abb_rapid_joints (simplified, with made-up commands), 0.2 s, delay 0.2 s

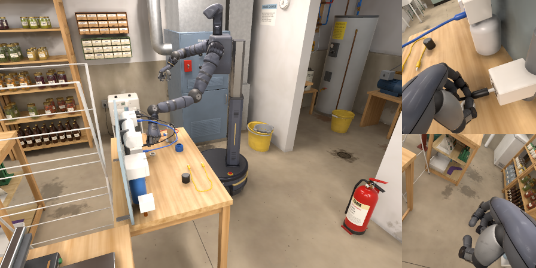R joints 71 29 -83 120 40 -80 80, 468 4 272, -3 14 -99, 97 23 0, 8, tips 18 30 106, 18 64 108, 6 43 74, -10 41 66, -21 40 60. L joints 24 25 28 55 -28 -67 96, 474 690 60, 30 16 -94, 46 -89 -1, 0, tips 18 -38 107, 19 -53 108, 7 -45 63, -10 -43 56, -22 -41 51. Torso joints 791. Base. Camera 120 1927 766, 3 -89 -45, -100 -3 -1
T_ROB_R: MoveAbsJ [70.9,29.2,-83.1,120.0,40.0,-80.2,79.8], v10, fine, tool0;
T_ROB_R: g_MoveTo 8.1;
T_ROB_R: Set_thumb [17.6,30.3,106.1];
T_ROB_R: Set_index [17.7,63.7,107.6];
T_ROB_R: Set_middle [6.2,43.1,74.0];
T_ROB_R: Set_ring [-9.7,40.5,66.1];
T_ROB_R: Set_little [-21.1,39.6,59.6];
T_ROB_L: MoveAbsJ [23.9,25.3,28.0,54.5,-28.2,-67.1,95.9], v10, fine, tool0;
T_ROB_L: g_MoveTo 0.0;
T_ROB_L: Set_thumb [17.7,-38.2,106.6];
T_ROB_L: Set_index [18.9,-52.9,108.4];
T_ROB_L: Set_middle [6.7,-44.7,62.6];
T_ROB_L: Set_ring [-10.0,-43.1,55.9];
T_ROB_L: Set_little [-21.8,-41.4,50.7];
Set_torso [791.1];
Set_base [0.0,0.0,0.0];

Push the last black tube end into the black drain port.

T_ROB_R: MoveAbsJ [70.8,29.1,-83.2,119.8,40.0,-80.1,79.7], v10, fine, tool0;
T_ROB_R: g_MoveTo 8.2;
T_ROB_R: Set_thumb [17.5,30.3,106.1];
T_ROB_R: Set_index [17.6,63.3,107.6];
T_ROB_R: Set_middle [6.6,43.5,73.5];
T_ROB_R: Set_ring [-9.8,40.7,65.3];
T_ROB_R: Set_little [-20.9,39.6,59.7];
T_ROB_L: MoveAbsJ [21.5,25.2,28.6,56.9,-25.6,-62.7,93.7], v50, fine, tool0;
T_ROB_L: g_MoveTo 0.5;
T_ROB_L: Set_thumb [20.7,-60.9,90.6];
T_ROB_L: Set_index [23.9,-31.8,91.4];
T_ROB_L: Set_middle [6.6,-44.7,63.0];
T_ROB_L: Set_ring [-10.4,-42.7,55.8];
T_ROB_L: Set_little [-21.3,-41.2,50.8];
